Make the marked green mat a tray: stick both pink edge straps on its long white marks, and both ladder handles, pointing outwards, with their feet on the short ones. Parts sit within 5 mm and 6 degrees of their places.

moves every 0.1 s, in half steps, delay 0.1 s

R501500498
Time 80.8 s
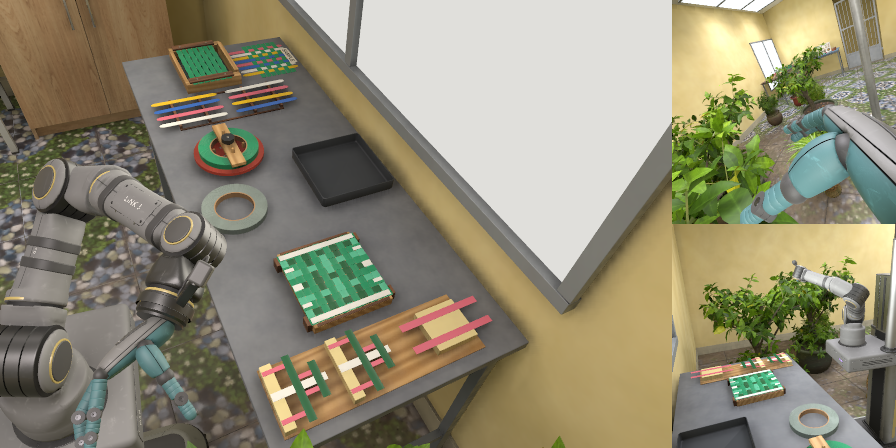C547 R456631300538535415410495458081t513490603i518589604m503590605e402642397

B502504502
B507514507
B515528515
B521541521
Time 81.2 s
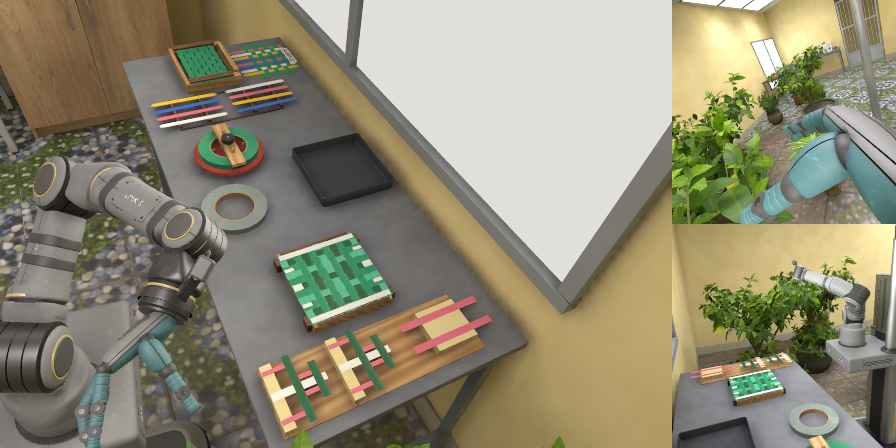C547 R457632304539536415410495456081t513490603i518589604m503590605e402642399

B525550525
B526554527
B526552527
B523546524
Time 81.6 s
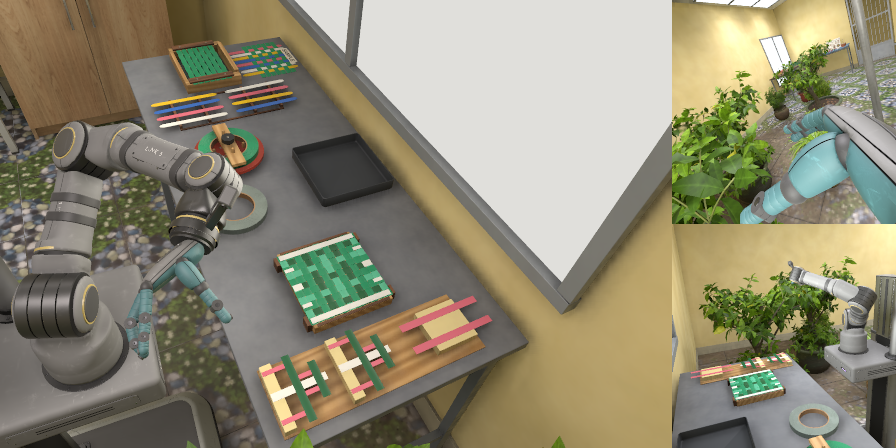C547 R462631333545535418413495450081t513490603i518589604m503590605e400642421

B518535518
B511521511
hold
R502500492
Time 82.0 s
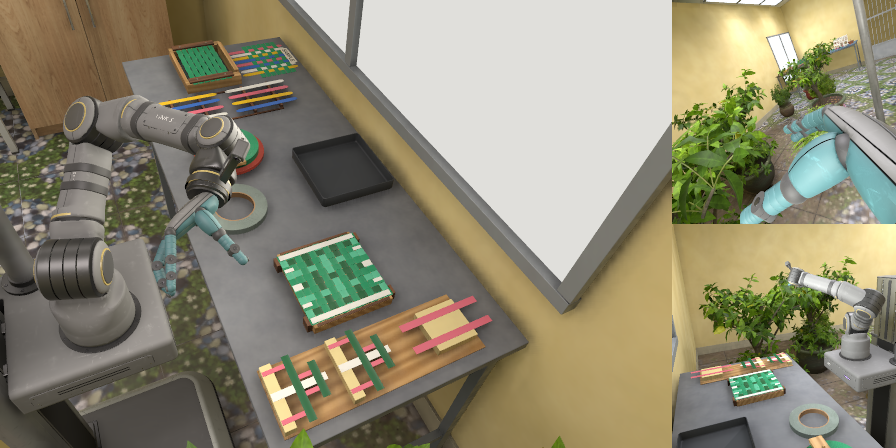C547 R465631351549535420416495446081t513490603i518589604m503590605e398642439

hold
hold
hold
hold
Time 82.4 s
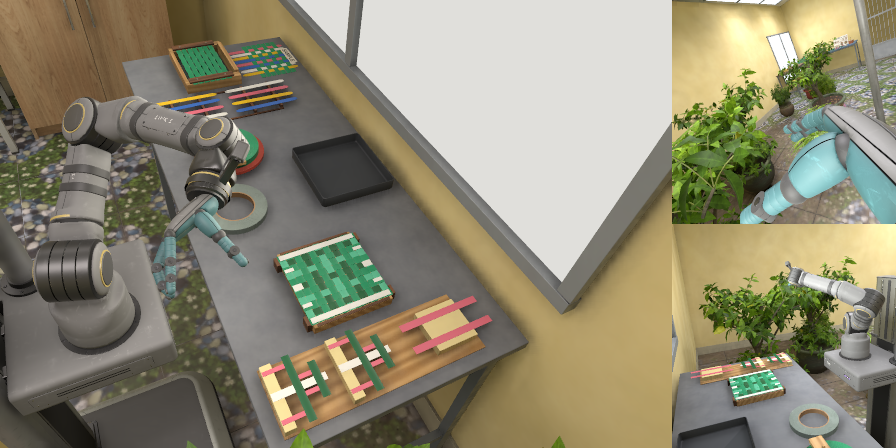C547 R464631350549535420416495446081t513490603i518589604m503590605e398642439

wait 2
Ri499500500m500489500
Ri497500500m500467492
Ri496500500m501452473
Ri496500500m502460461
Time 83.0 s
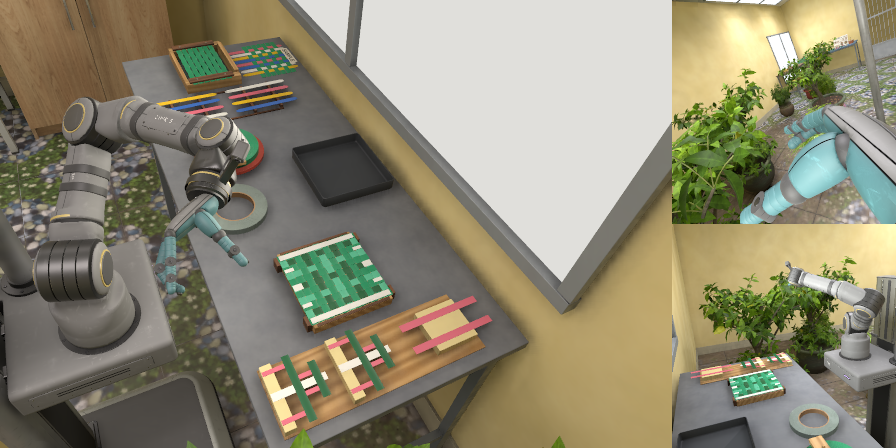C547 R465631350549535420416495446076t513490603i516589604m503568602e398642439

Rm502479465
Rm501494481
hold
hold
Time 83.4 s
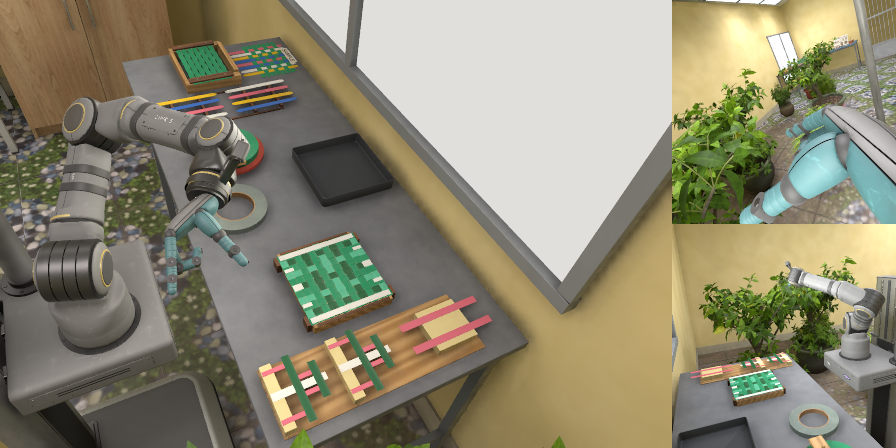C547 R465631350549535420416495446060t513490603i513588604m505537564e398642439

R503500499m500500499
R507502500503496502500
R518506501508488502500
R535512504516476505500e488478486
R552516510522464506500e483468478
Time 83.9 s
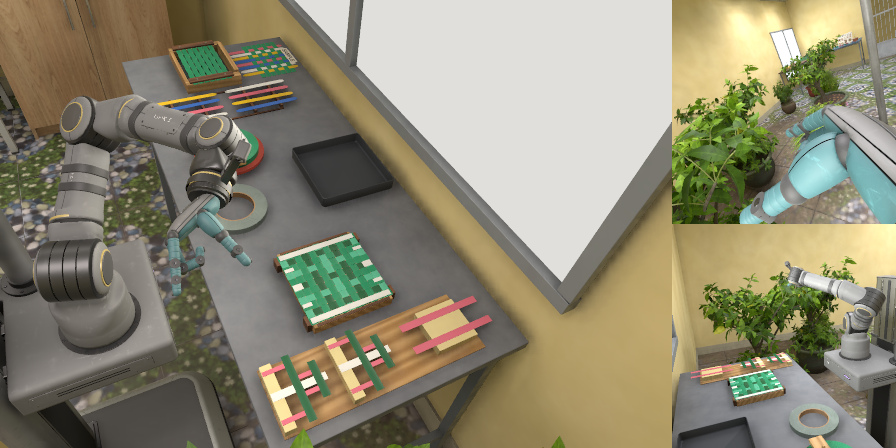C547 R466632351551537422417496444060t513489603i513588604m505537562e398641438

R569520517529452510500e479458469
R583522528533440510500e473448459
R596522543536430510500e472440446
R607518559537420508500e471434434
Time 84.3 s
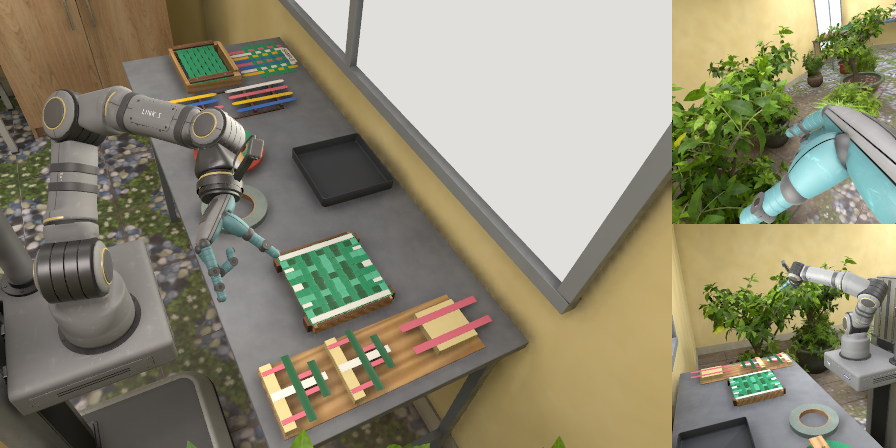C547 R479636355568553450439504421060t513489603i513588604m505537562e394635433

R614512574537410504500e475430420
R616502587534404497500e482430408
R617492597532402489500e492432395
R613482599530404481500e504436386
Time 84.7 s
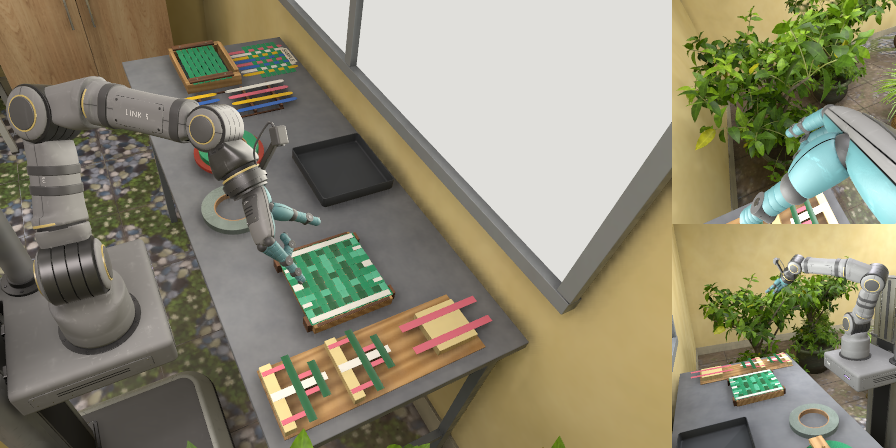C547 R499638371580559504488523403060t513489603i513588604m505537562e390623421

R612474597530410473500e523444379
R609472588527418467500e539454375
R608478573524432463500e559468377
R607494559522446462500
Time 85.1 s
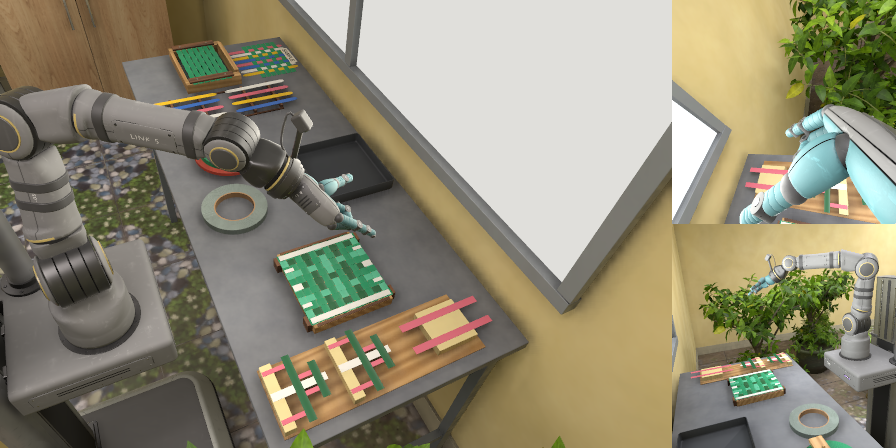C547 R518634389572542555542536417060t513489603i513588604m505537562e393613400

R611518545519462465500
R614544531513476470500
R621558504504494474500e616524422
R622562475493510477500e617536444
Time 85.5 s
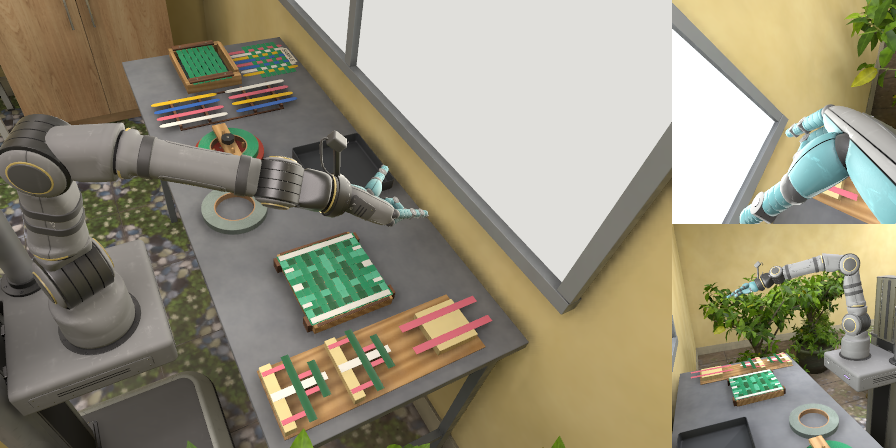C547 R537637397564522574566532433060t513489603i513588604m505537562e408611381

R620576450481522484500e614546465
R609600441472530497500e609554481
R594624444466530510500e602560493
R574646453462528521500
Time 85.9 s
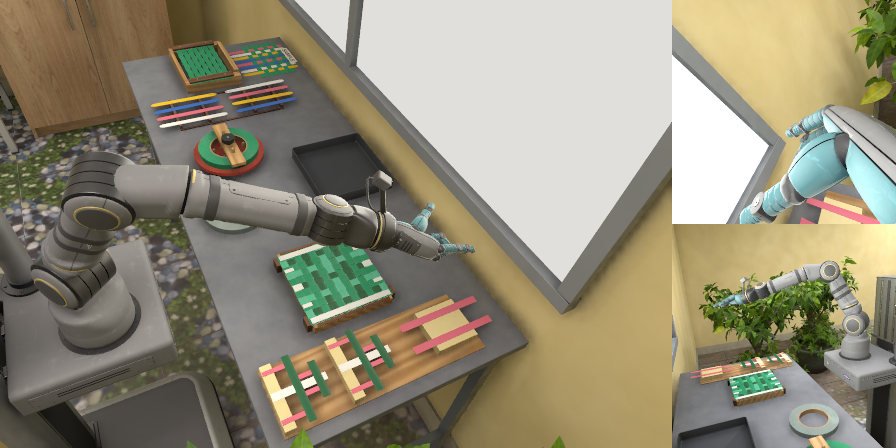C547 R558651389574525563560519422060t513489603i513588604m505537562e429618373

R554656464459524529500
R535658476458518536500e573562522
R519650488461514538500e563558528
R506636494466508538500e553554529
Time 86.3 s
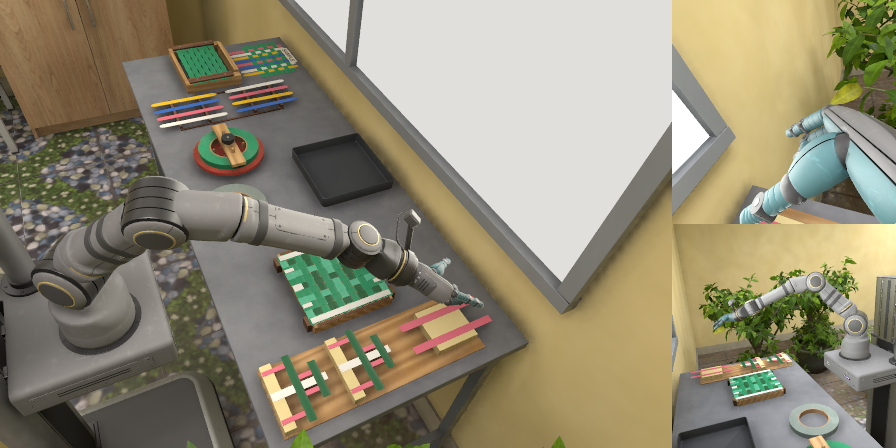C547 R567679382574551543546508412060t513489603i513588604m505537562e444629374

R498618499471506534500e540548526
R493596500475502530500e531540523
R491572504481500524500e522530518
R491548504488500516500e513520513
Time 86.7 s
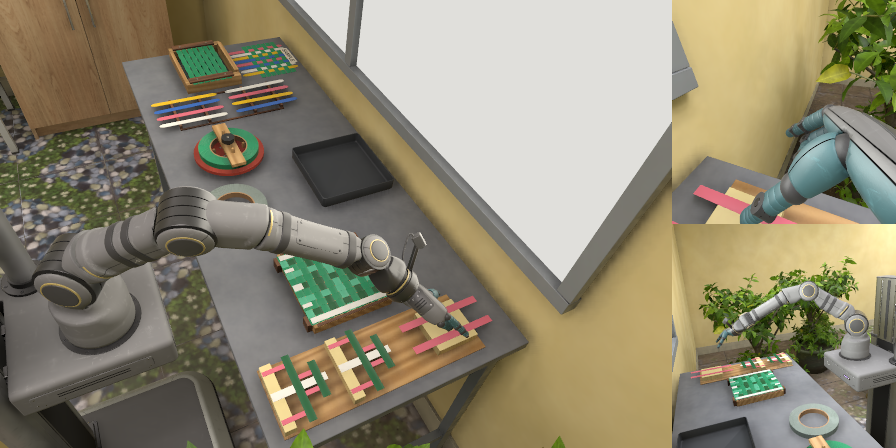C547 R567701382562572530543501410060t513489603i513588604m505537562e452638379

R495526501492500509500e508510507
hold
R500500500
hold
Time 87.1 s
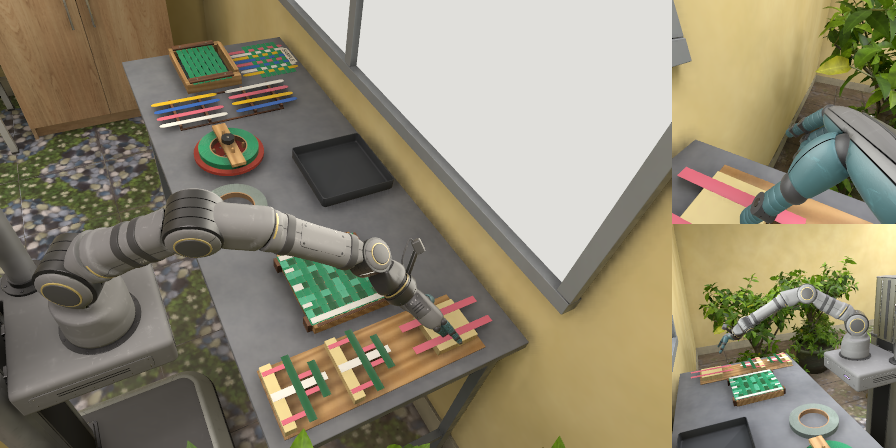C547 R565706382558577527543500410060t513489603i513588604m505537562e454641380

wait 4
R501498498
hold
hold
hold
R500520500t500502501i500497501
R499544502t500508501i500492499
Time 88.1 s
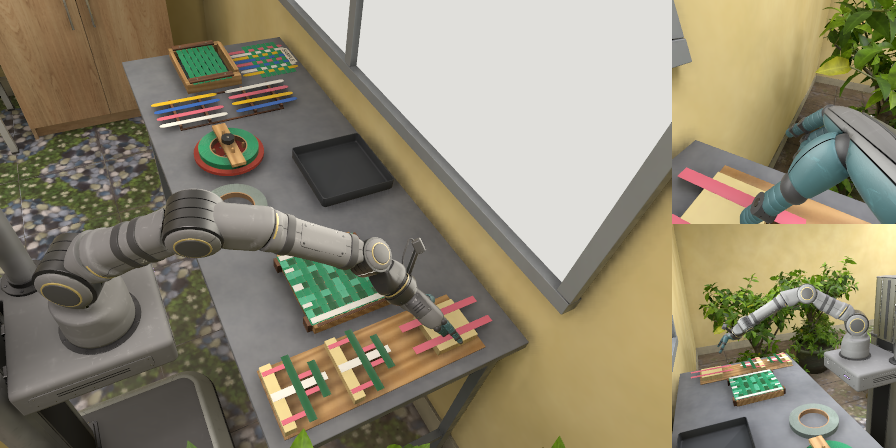C547 R566705382558577527543500410060t513489603i513588604m505537562e454641380

R499568502t500510498i500488493
R499576502t500512494i500488489
R498570499i500490488
R500554500i500490492
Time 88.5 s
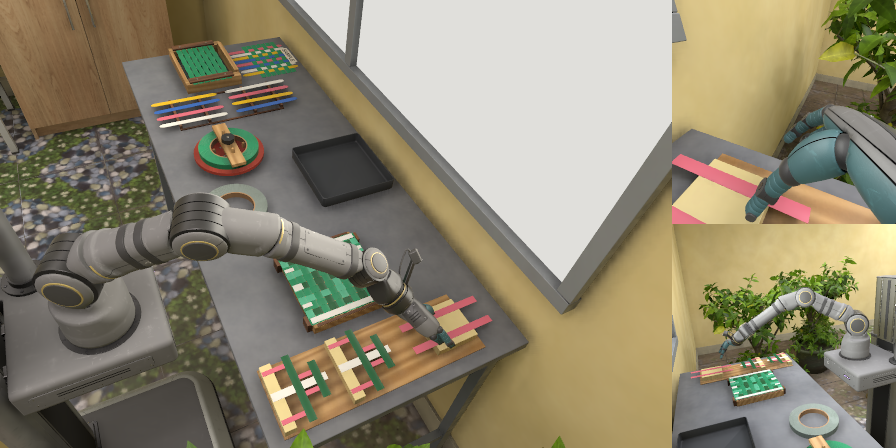C547 R565715382558577527543500410044t512499602i513574599m505537562e456645382

R500530500t497498492i501490496
Ri501491499
Rt499499488i501495500
R500500500502500501500t499506492i500496500
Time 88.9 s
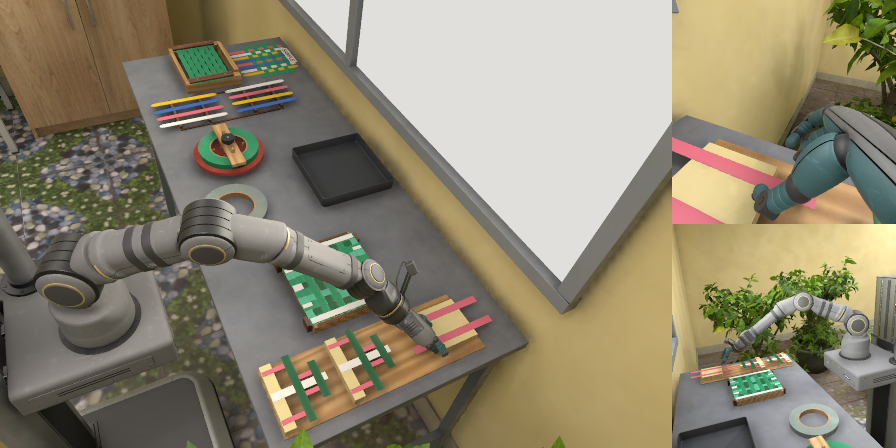C547 R565722382558577527543500410030t514507599i514562592m505537562e458648383

Rt500510495i500498500
Rt501510497
hold
hold
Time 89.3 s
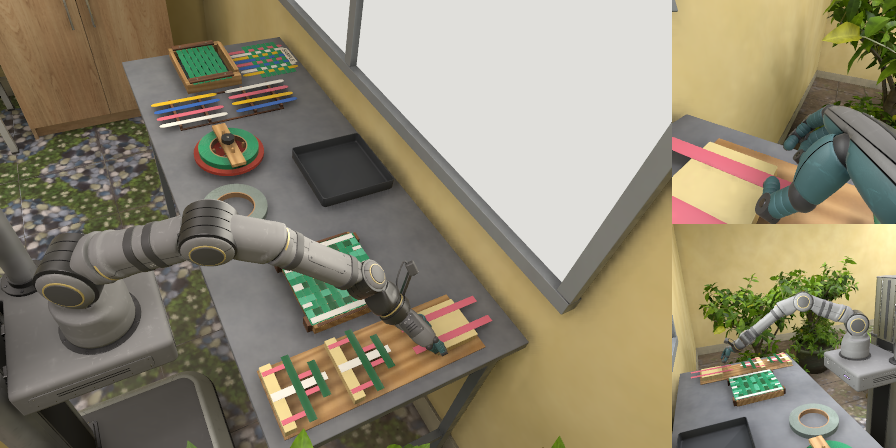C547 R566722382558577528543501410020t513515591i514558592m505537562e458649383

hold
R498500499t500501500
R497506501t500502499i501496498m500500499
R495514504t500502500i500501500m500499500
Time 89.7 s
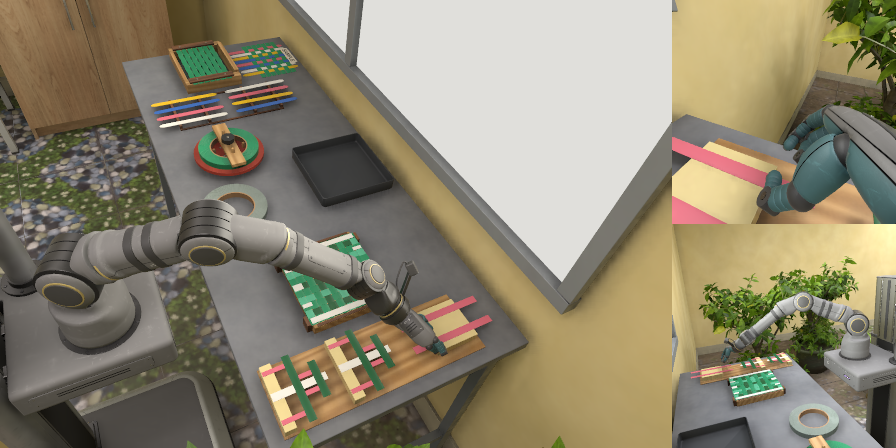C547 R565722382558577528543500410016t514519591i514558592m505537562e458649383

R496518507499500497500i500501500m500500501
R497518505m500500501
hold
R500504500
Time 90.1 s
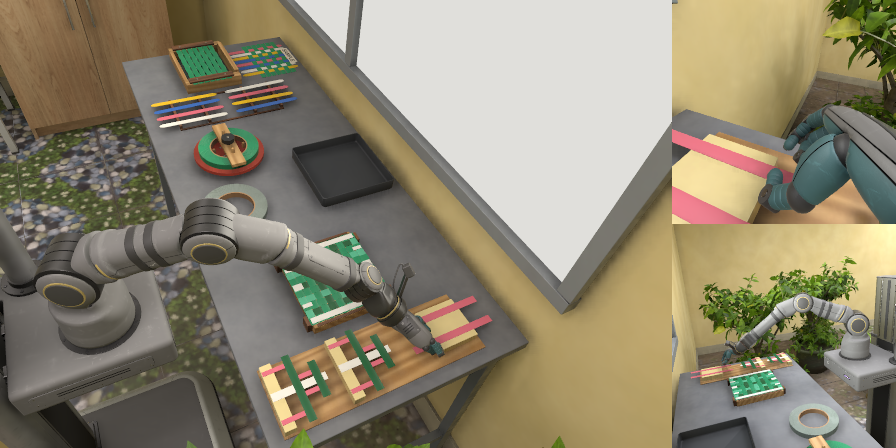C547 R565725383559576527543500410014t514520591i514558591m505537563e458649384

hold
R500500500
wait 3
R501510498501500503500
R501520498t500502500i500498500
R501526498t500503499m500500499
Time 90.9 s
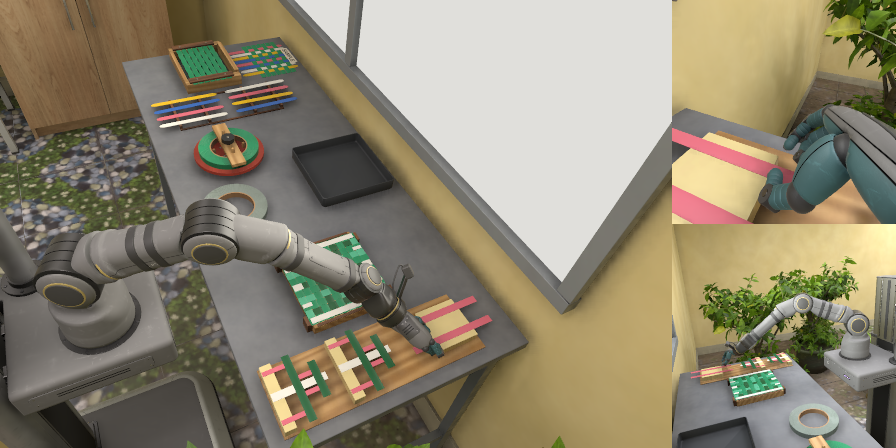C547 R565726383558576527543500410014t514521591i514559591m505537563e459650384

R500522500t500502500
R500516500t500502499
R500512500t500500501
Rt500501500i500498500
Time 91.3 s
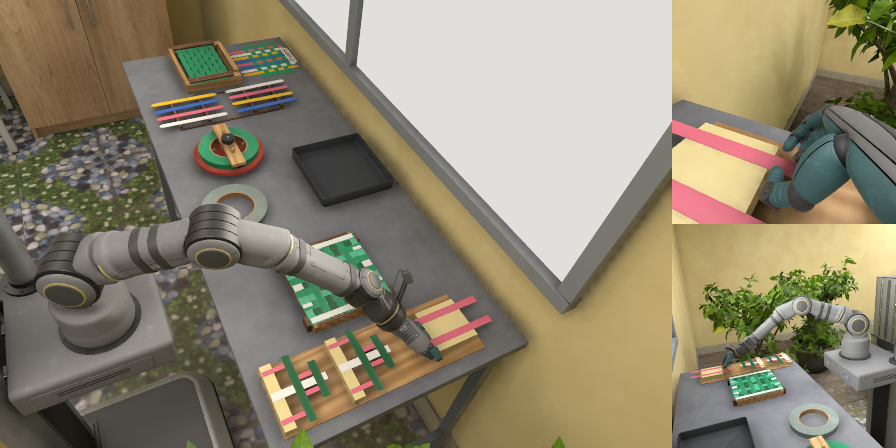C547 R565730383558577528543500410011t514523590i514557591m505537562e460653385

Rt500499500i500500501
hold
Rt500502500i500498500
Rt501504500i501494499
hold
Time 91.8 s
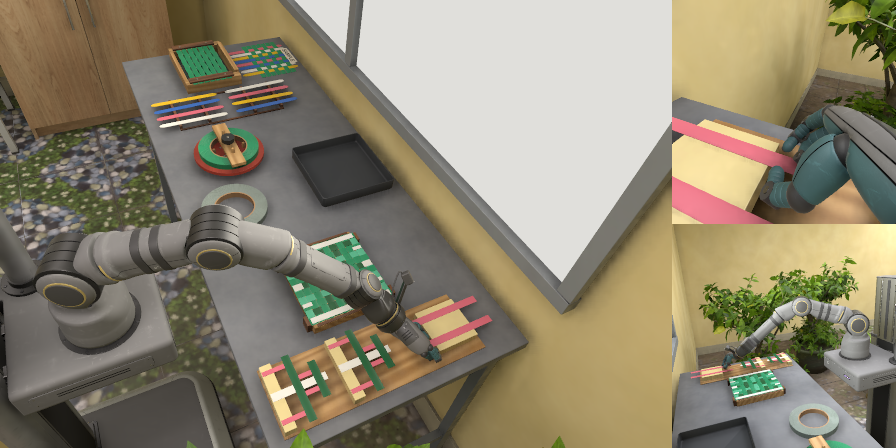C547 R565731383558577528543500410011t514523590i514556592m505537562e460653385

Rt501503500i501495500m500500501
Rt500498500i501495500
Ri500499500
Rt500500499i500499499m500500499
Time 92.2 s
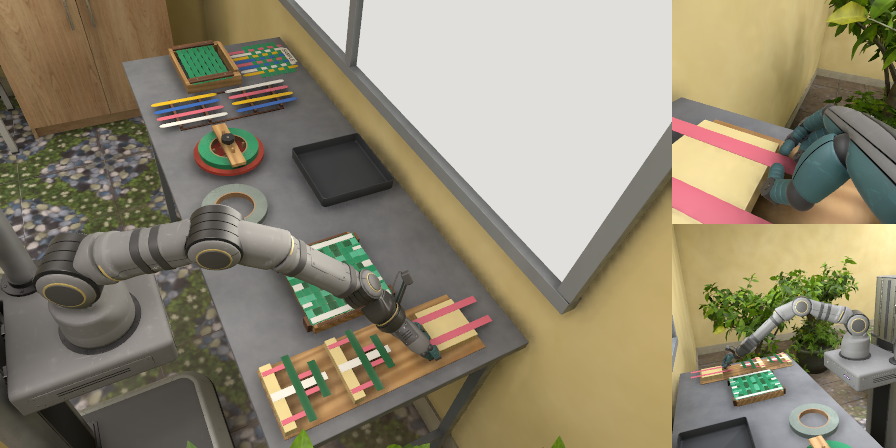C547 R565731383558577528543500410006t515525591i516550592m505536563e460653385

Rt500504498i500497497m500500497
Rt500505498i500496497
R500496500t501505499i501495498m500500497
R500492500t500503499i500496499m500500497
R500488500t500501499i500497499
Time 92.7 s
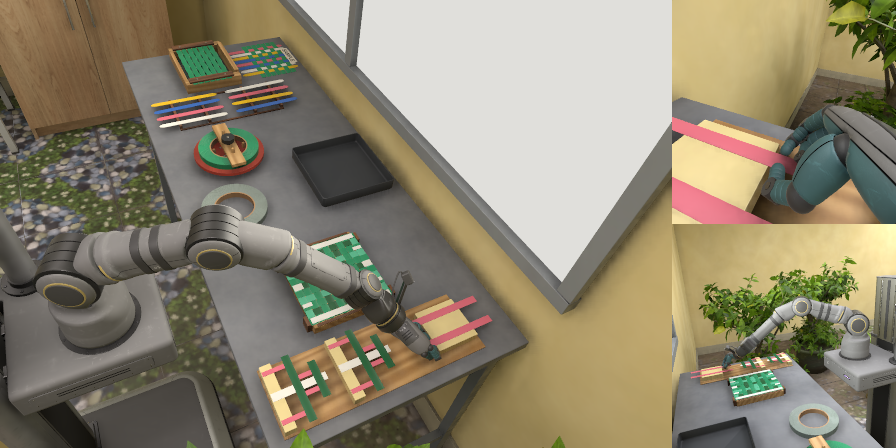C547 R565731383558577528543500410005t515526590i515550591m505536560e460653385

R500484500t500502499m500500497
R500480500
R500476500m500500499
R500472500
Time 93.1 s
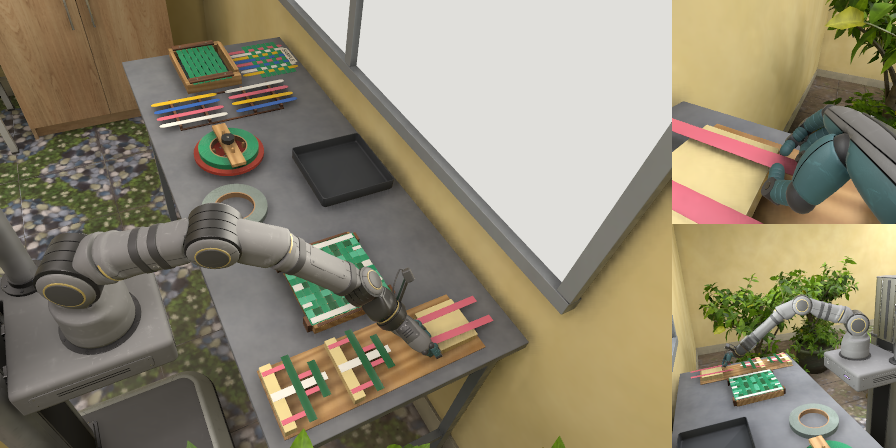C547 R565729383558577528543500410005t515525590i515550592m505537556e459652384

R500470500
R498480499
hold
R500496500
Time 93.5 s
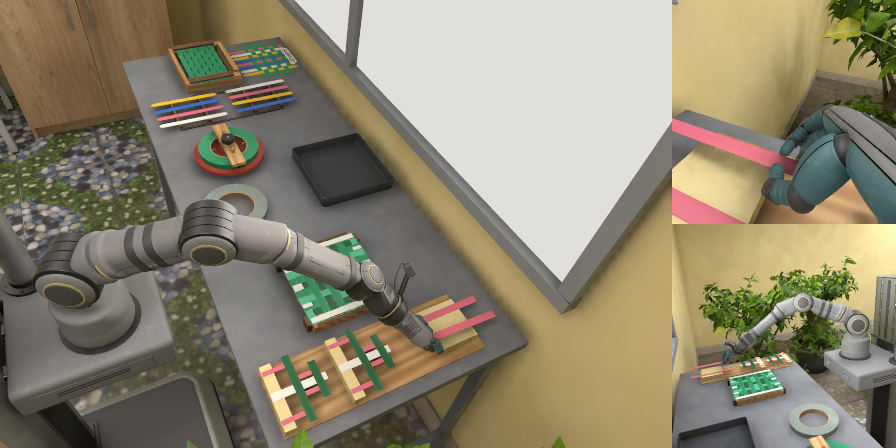C547 R565724383558577528543500410005t515525590i515550592m505537556e458649384

hold
hold
hold
R478496506
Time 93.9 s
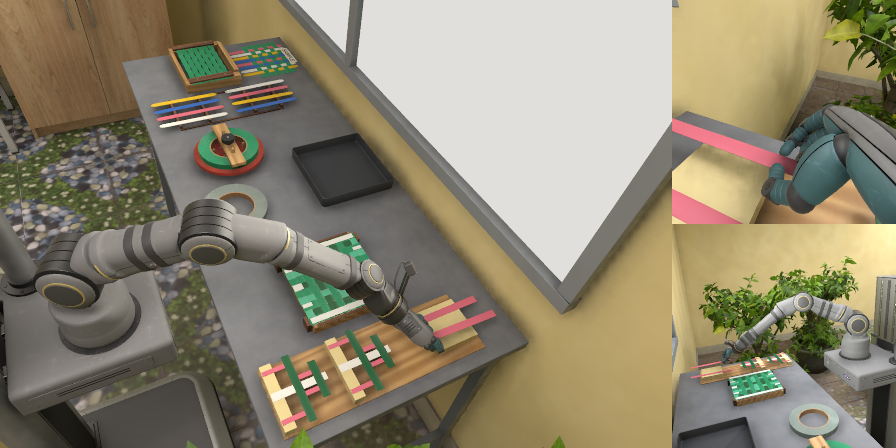C547 R565724383558577528543500410005t515525590i515550592m505537556e458649384

R452492514
R422486521
R405486527498500499500m500500501
R394488530t500503499
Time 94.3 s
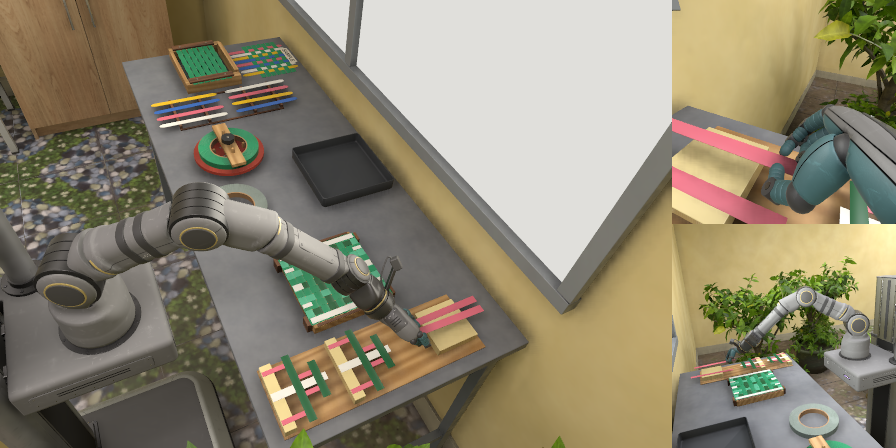C547 R558722385558577528543500410005t515525590i515550592m505537556e455642386

R390492533498498499500i501496498m500501499
R389494530t500504498
R389498530501498498500i501495498m500500498
R388502532t500505498m500500498
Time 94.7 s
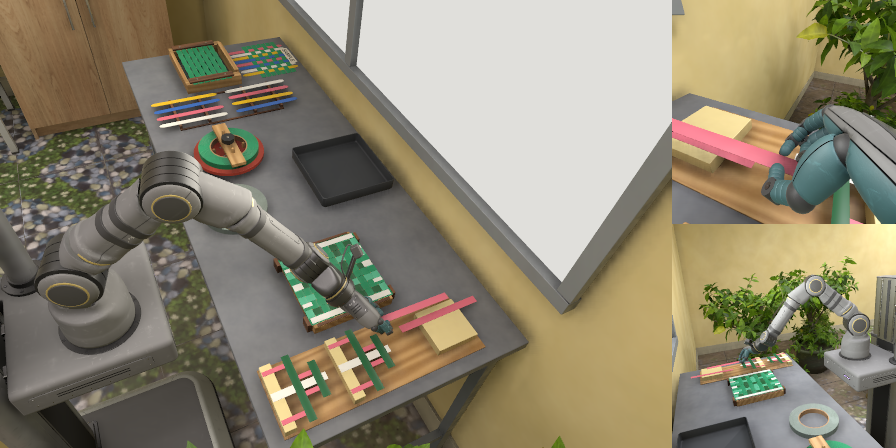C547 R537720391559576528544499410006t515525590i515550592m505537556e445630389

R390510533m500500498
R398518530500498500500
R410526526i501495497
R436534518
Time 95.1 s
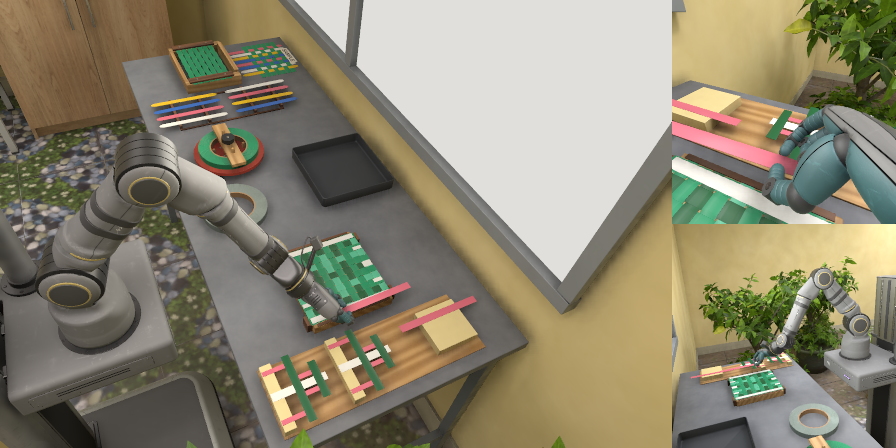C547 R520722396559575528544499410006t514525590i515550592m505537554e438624390

R459536511i501496498m500501499
R483526506t500502499i500497499m500501500
Ri500498499m500500501
R500502500m500499503
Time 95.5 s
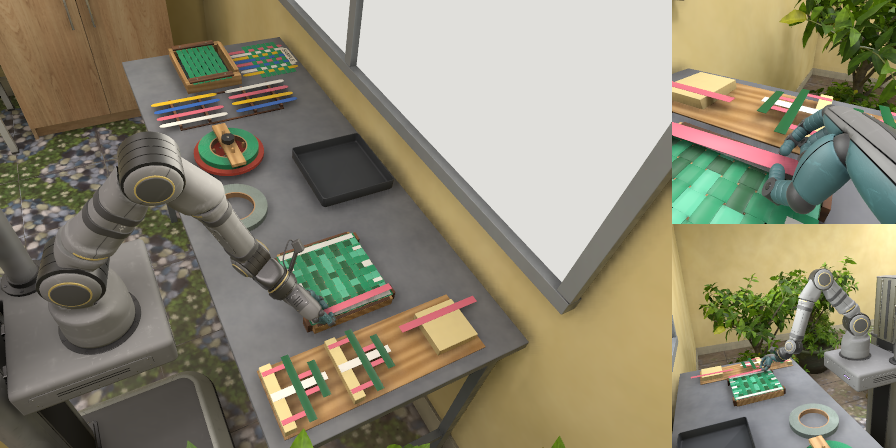C547 R510728399559575529545499411006t514525591i515550592m505538553e438624392

hold
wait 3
R501500498
R501502498
hold
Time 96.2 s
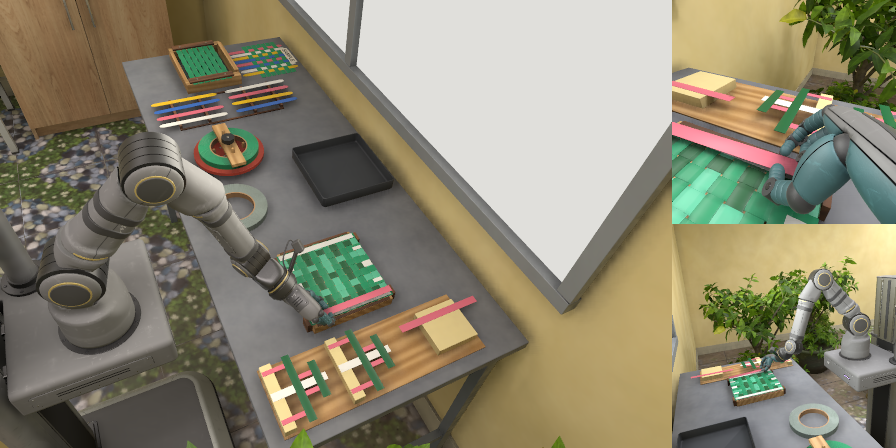C547 R510728399559576529545499410005t514525591i515550592m505537556e438624392

hold
hold
R501504498501502498500
R499508497504506498500
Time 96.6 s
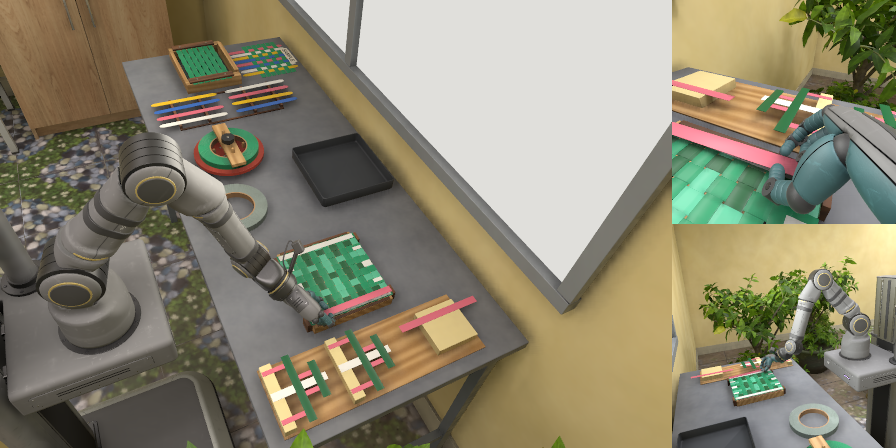C547 R510728398559576529545499410005t514525591i515550592m505537556e439625392

R499508497
R499506497i500498499m500500501
Rt500501500i500499500
Rt500499500i500501500m500500499
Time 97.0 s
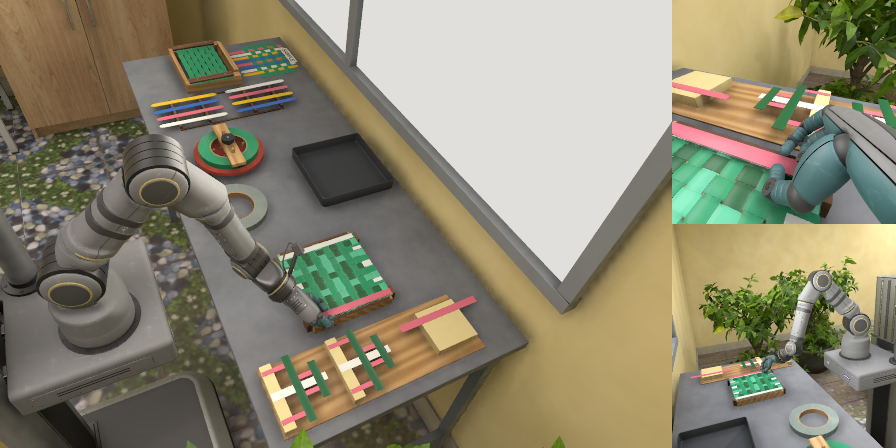C547 R510729398561574528542500409005t514525591i515550592m505537556e440626392

Rt500498500i500502500m500500499
Rt500497500i500503500
Rt500495500i499507500m500500503
Rt500497500m500500505
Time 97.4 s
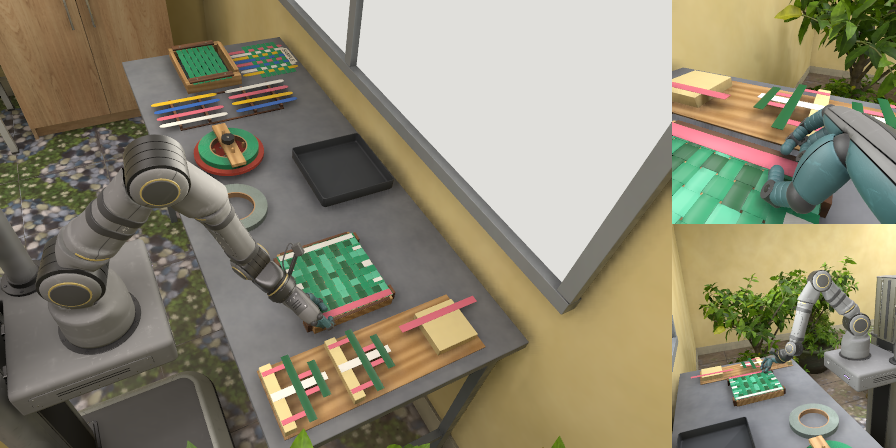C547 R510730398561574528542500409009t514523591i515552592m505537555e440626392

Rm500500505
Rm500500504
R500496500
R502492501
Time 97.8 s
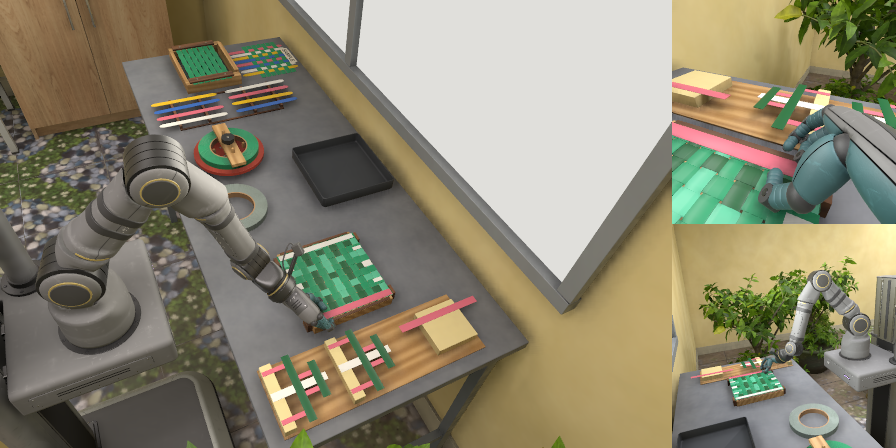C547 R510730398561574528542500409014t514521591i514557592m505537561e440626392

R505486503m500500501
R513486505t500503500i500497500
R525486513t501505500i501495500
R538492518i501495500
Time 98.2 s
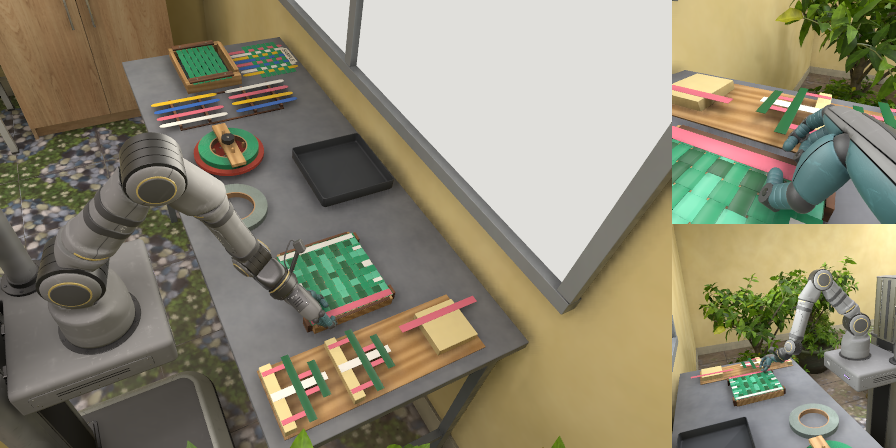C547 R512727399561574528542500409012t514522591i514556592m505537562e439625392

R549496524i501495500
R552500526t500502500i501495500
R547502526i500495500
R541506522t500502500i500496500
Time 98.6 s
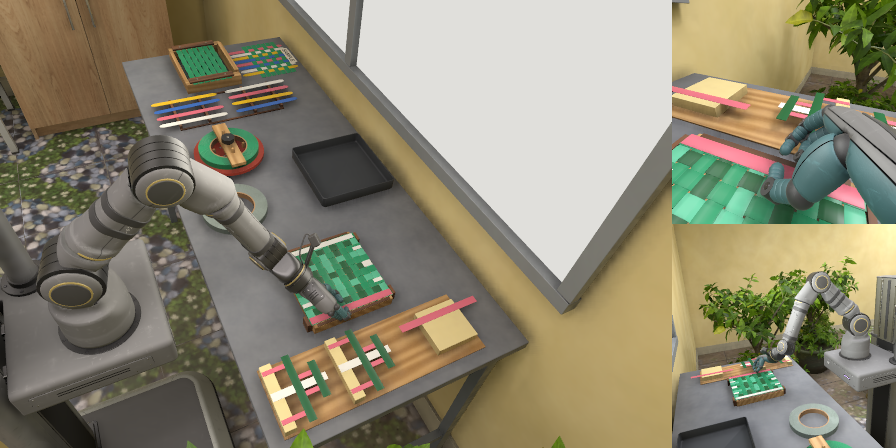C547 R520727403560575528542500409005t515526591i516550592m505537562e441627394

R527504514t500503500
Rt500503500
Rt500504500
Rt499500499i500499499
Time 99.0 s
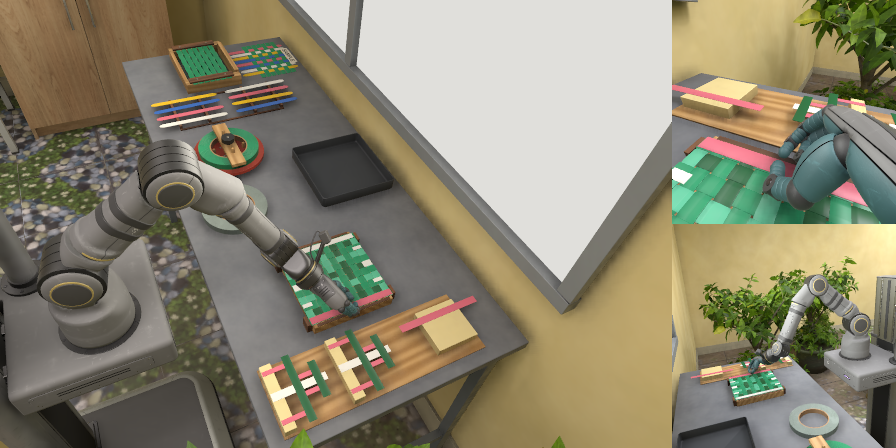C547 R524728405560575528542500409001t515528591i515547592m505537562e444630395

Rt500502498i501496498m500500499
Rt500500499i500499500m499500500
Rt500503499i500498499m500500499
Rt500504499i500497499m500500497
Rt500501501i500502500m500500501
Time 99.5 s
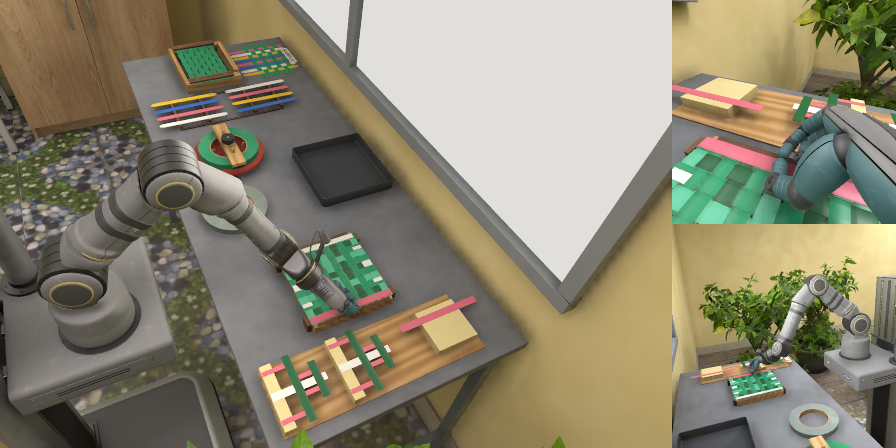C547 R524727405561574528542500409000t515531589i516545591m505537562e444630395

R501502498t500500501
R499508497m500500502
R499514497
R499514497
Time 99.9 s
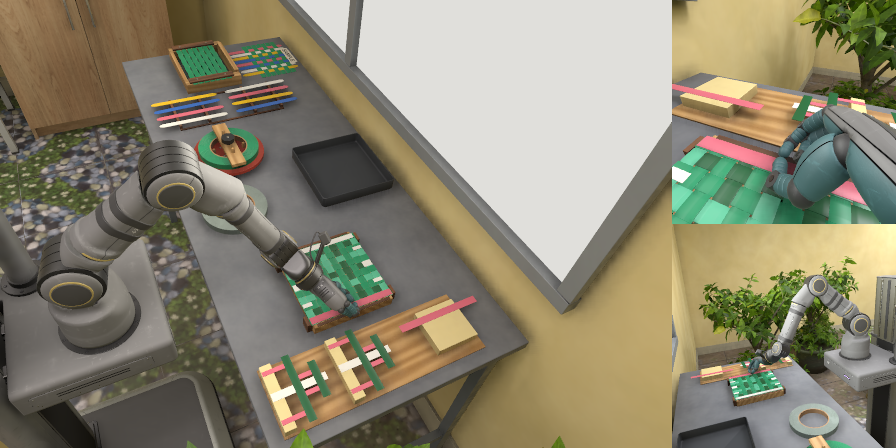C547 R524728405560574528542500409000t515532590i516547591m505537562e444630395

R501512498
R500510500
R500510500
hold
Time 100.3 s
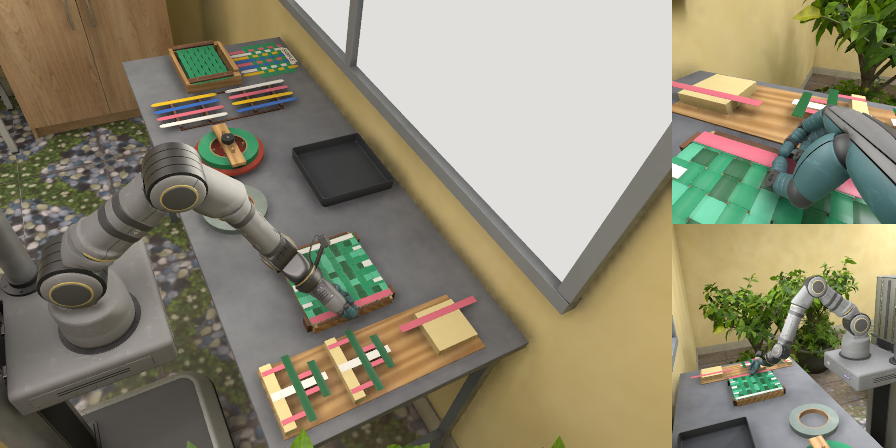C547 R524730405561574528542500409000t516532590i516547591m505537562e445631395

Rt499502500i500498500m500500499
Rt499504499i500496499m500500497
Ri500496498
Rt499503499m500500497
R500504500i500498500m500500497
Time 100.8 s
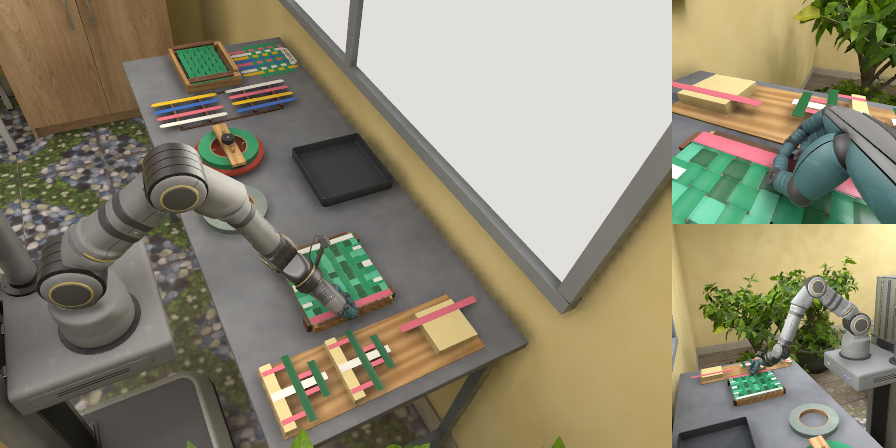C547 R524730405561574528542500409000t516535589i516545590m505537560e445631395

R504486500t499501500i500499500
R513464498t499500500m500500498
R536442491t499497501i499503501m500500501
R557434483t499491501i499509501m500499503
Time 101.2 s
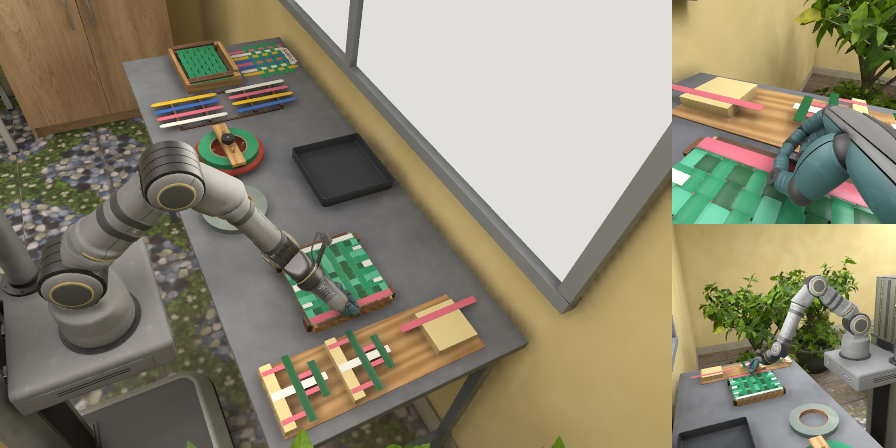C547 R525728405560575528542500409000t515535589i516545590m505537557e444630395

R581448476499498502500t499487501i498513501
R595466473t499488502m500499503
R602488472498498503500m500501503
R602504472t500497500
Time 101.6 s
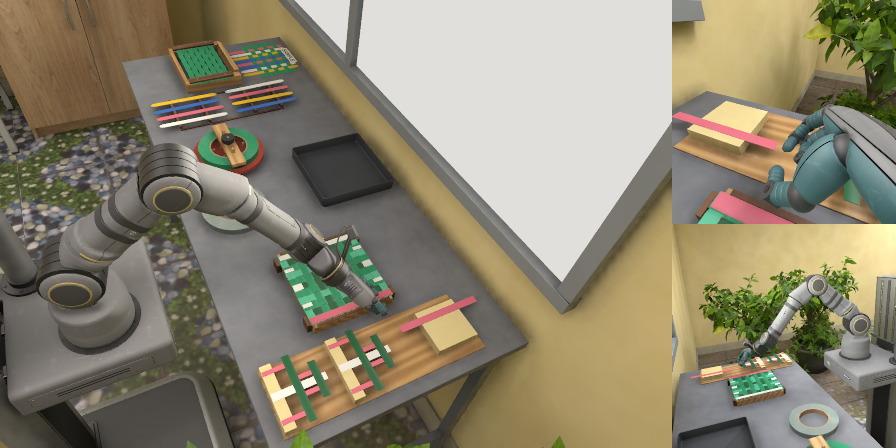C547 R537719401560575528543500410010t514524590i514556591m505536560e444630393

R594522474499498502500i500501500
R581532476
R559538484
R537536489500500500500
